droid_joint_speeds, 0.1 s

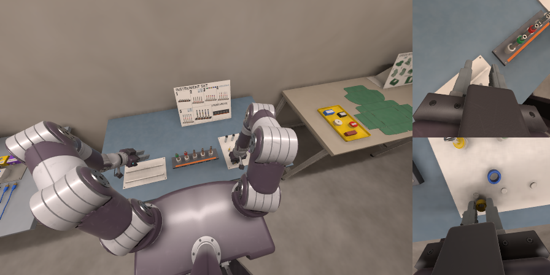R joints 20 32 67 80 -11 0 -9, 320 -285 26, 1 0 -100, 0 -100 0, 20. L joints 34 26 47 96 -96 -42 17, 421 248 179, 43 -52 -74, -76 -65 1, 34. Torso joints 852. Base. Camera 11 -16 886, 53 -12 -84, -23 -97 0

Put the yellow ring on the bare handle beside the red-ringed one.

[-0.31, -0.35, -0.45, 0.74, 0.33, 0.05, -0.01, 1.00, 0.00, 0.00, 0.00, 0.00, -0.01, 0.00, 0.00, 0.64, -0.001, 0.000, 0.000, 0.00]
